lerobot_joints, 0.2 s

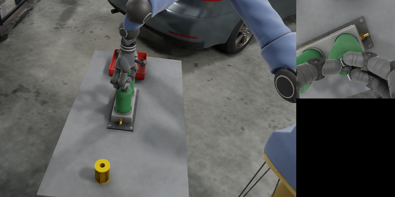R joints -13 120 6 113 -70 22 86, 578 -624 193, 0 -1 -100, 81 59 -1, 8, tips 0 -18 158, 15 6 159, -15 19 163. Torso joints 597. Base. Camera 926 240 928, -36 -67 -65, -91 39 10
{"j1.pos": -13.2, "j2.pos": 119.9, "j3.pos": 6.0, "j4.pos": 113.2, "j5.pos": -70.4, "j6.pos": 22.3, "j7.pos": 86.3, "grip.pos": 5, "thumb_x.pos": 0.0, "thumb_y.pos": -17.6, "thumb_z.pos": 158.0, "index_x.pos": 15.2, "index_y.pos": 5.7, "index_z.pos": 158.6, "middle_x.pos": -15.2, "middle_y.pos": 19.0, "middle_z.pos": 162.8, "t1.pos": 596.6, "forward.pos": 0.0, "left.pos": 0.0, "turn_left.pos": 0.0}

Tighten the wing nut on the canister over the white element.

{"j1.pos": -11.4, "j2.pos": 119.5, "j3.pos": 5.7, "j4.pos": 113.3, "j5.pos": -70.7, "j6.pos": 22.5, "j7.pos": 86.0, "grip.pos": 13, "thumb_x.pos": 0.0, "thumb_y.pos": -25.6, "thumb_z.pos": 158.0, "index_x.pos": 15.2, "index_y.pos": 18.7, "index_z.pos": 158.6, "middle_x.pos": -15.2, "middle_y.pos": 25.0, "middle_z.pos": 160.8, "t1.pos": 596.7, "forward.pos": -0.1, "left.pos": 0.0, "turn_left.pos": 0.0}
